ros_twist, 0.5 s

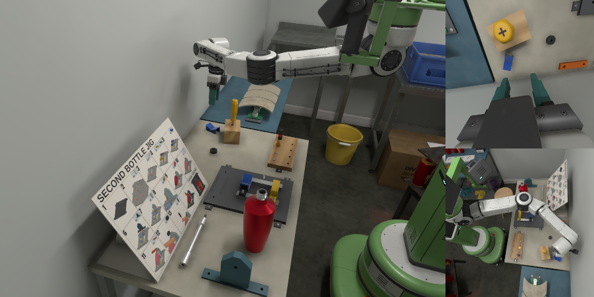R 908 -109 186, 4 5 -100, -6 100 4, 46. Base. Camera 530 1092 797, 22 -79 -57, -96 -29 4

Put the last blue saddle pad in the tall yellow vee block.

twist: {linear: {x: 0.005, y: -0.061, z: -0.170}, angular: {x: -0.05, y: 0.09, z: -0.69}}
gripper: {position: 0.046}
cmd_vel: {linear: {x: 0.000, y: 0.000}, angular: {z: 0.000}}
